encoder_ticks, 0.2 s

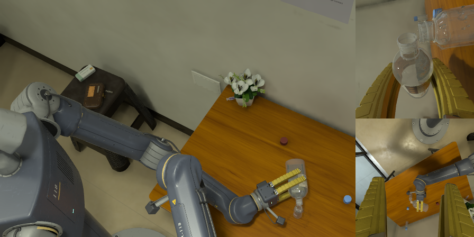R joints 96 35 -80 127 -119 121 -136, 429 -124 1136, 0 0 -100, -15 99 0, 110. L joints 38 -3 -60 53 -45 -74 -148, 790 14 843, 97 25 2, 1 4 -100, 60. Camera 502 -561 2272, -5 54 -84, 97 -16 -16
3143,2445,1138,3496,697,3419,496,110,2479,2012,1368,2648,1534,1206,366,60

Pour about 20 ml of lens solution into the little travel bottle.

3143,2445,1138,3496,697,3419,496,110,2480,2013,1367,2650,1535,1205,360,52
